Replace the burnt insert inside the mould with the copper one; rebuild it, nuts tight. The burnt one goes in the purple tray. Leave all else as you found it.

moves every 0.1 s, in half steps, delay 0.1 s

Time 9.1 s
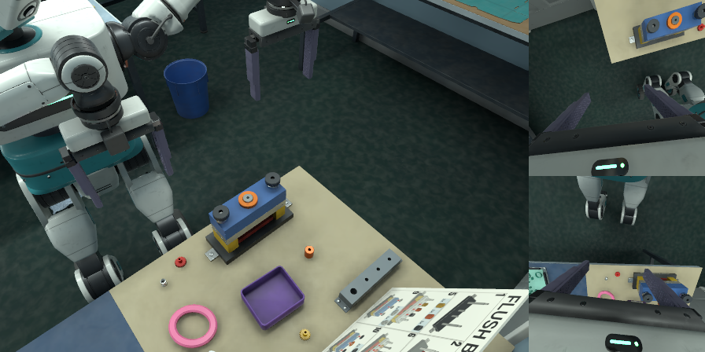C550 R435644362500600500584500554128e369589328 L506634425500600500416500445128e481583494

hold
B500500504
B500500514
B500500527
L501500502 B500500540
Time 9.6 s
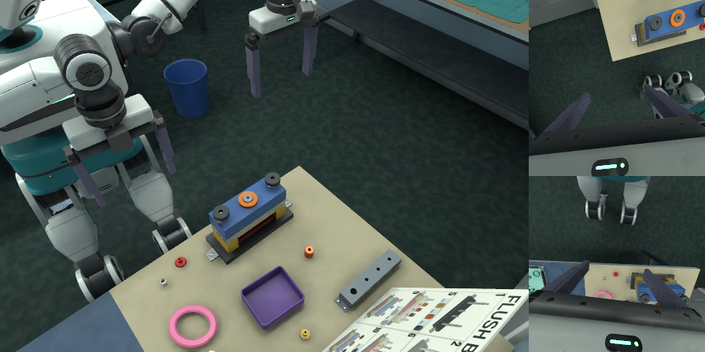C550 R437644364500600500582500557128e371589328 L506634428500600500418500443128e480583496

R501500502 B500500551
L499500502 B500500561
L499500502 B500500568
B500500572
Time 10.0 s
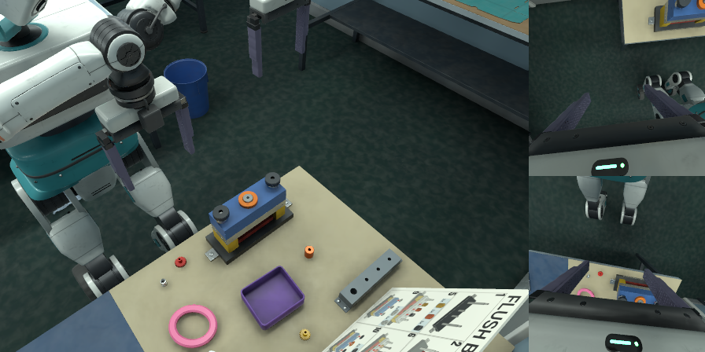C550 R446644376500600500572500570128e386589329 L504634451500600500428500430128e469583512

B500500574
B500500573
B500500570
B500500564
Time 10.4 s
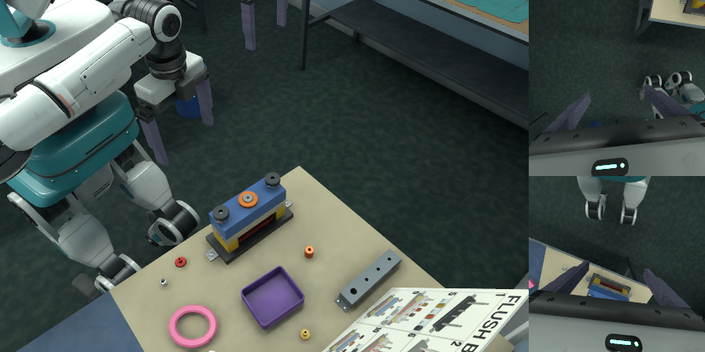C550 R456644394500600500555500584128e408589335 L496634481500600500446500416128e448583532

B500500556
B500500546
B500500534
L501500498 B500500520
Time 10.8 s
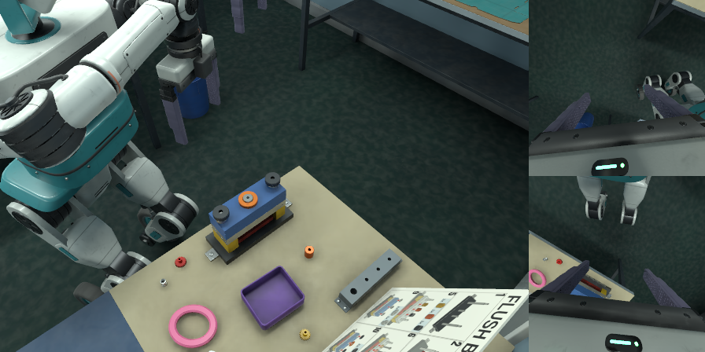C550 R460644409500600500540500591128e423589343 L486634500500600500460500408128e429584544

R501500498 B501500507
L501500498 B510500494
B524500483
L505502497 B539499473
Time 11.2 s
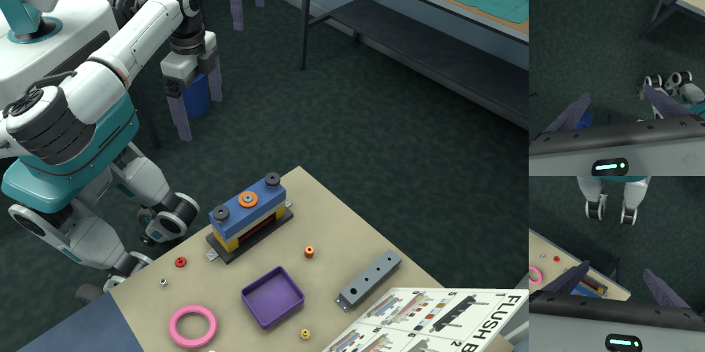C550 R463644409500600500539500592128e427589344 L487634500501600500461500408128e427583545

R504502495 L506502495 B550498466
R501502496 B555498463
B554498464
B547499468
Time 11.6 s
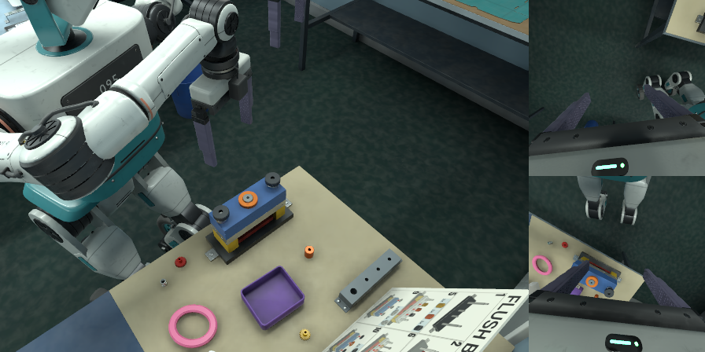C550 R480644389500600500549500587128e437589330 L514634478500600500451500413128e456583530

B536499475
B521500485
R497498503 L497498503
hold
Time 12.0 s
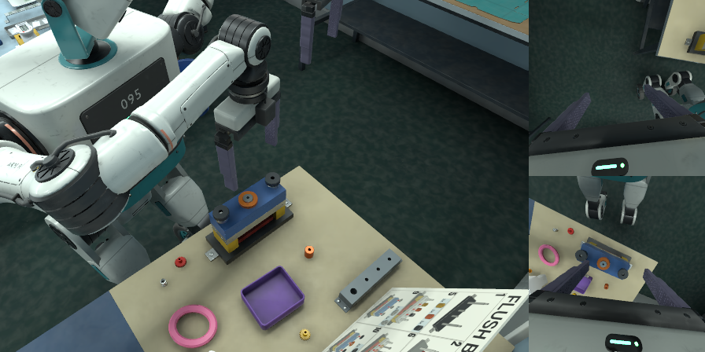C550 R490644376500600501554500584128e444589318 L530634462500600501446500416128e479583516

hold
hold
hold
hold
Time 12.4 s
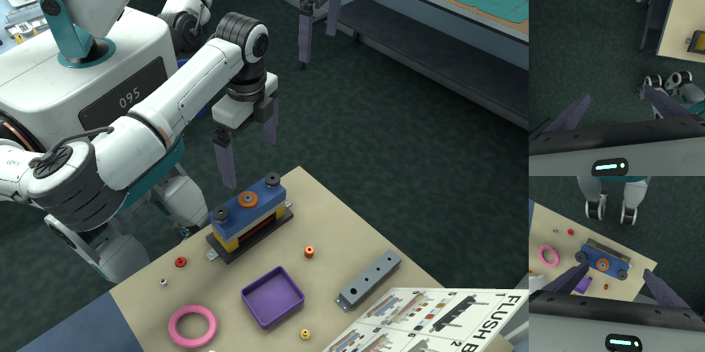C550 R489644377500600500554500584128e444589319 L529634463500600500446500416128e478583516

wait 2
L502502499498502499500
L505504497494504500500
L508506494488504498500
L511510491486506498500
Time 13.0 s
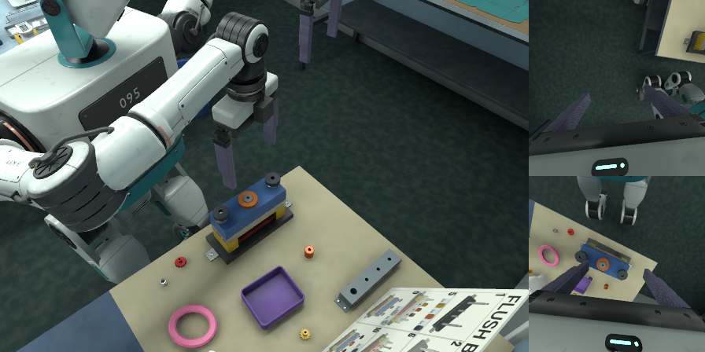C550 R490644377500600500554500584128e444589319 L530634463500600497444497417128e479586518

L513512485482510497500
L515514479480512496500
L519514472476514495500
L522514463475518494500e520560508
